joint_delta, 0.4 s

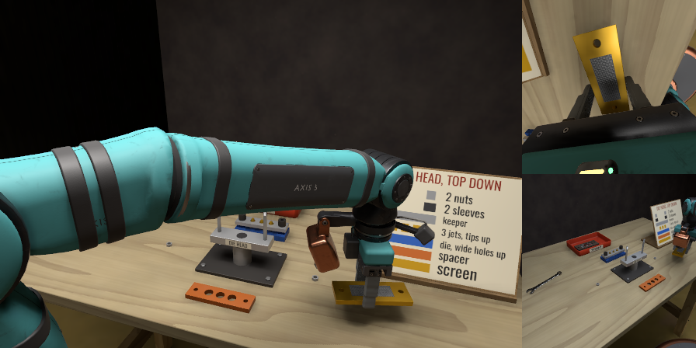R joints 62 -12 116 1 76 -143, 280 -409 59, 1 0 -100, -99 15 -1, 54. Base. Camera -254 -149 519, 92 -11 -38, -12 -99 0

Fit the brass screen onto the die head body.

R411472425497598648490 B500500500
